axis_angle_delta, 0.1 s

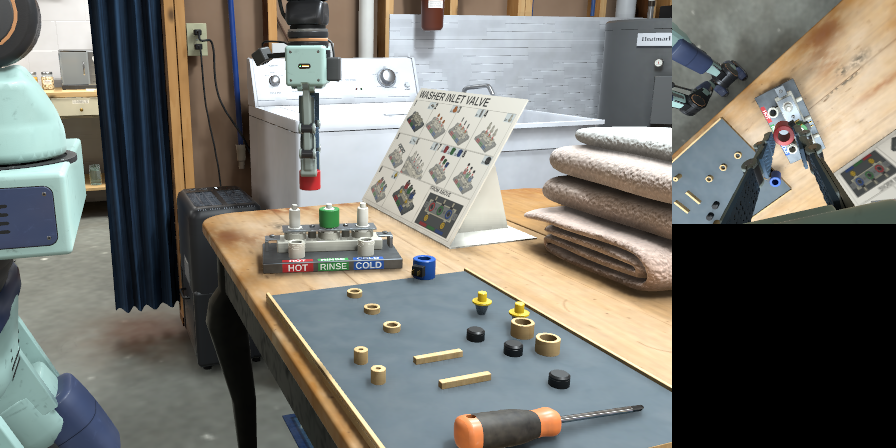R 440 287 937, 1 0 -100, 38 92 1, 34. Camera 160 -765 1112, 28 93 -25, 96 -29 0

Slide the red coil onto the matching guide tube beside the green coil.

position: -1.7 2.7 -1.4; rotation: 0.08 0.04 -1.00 8.0; gripper: 3.0
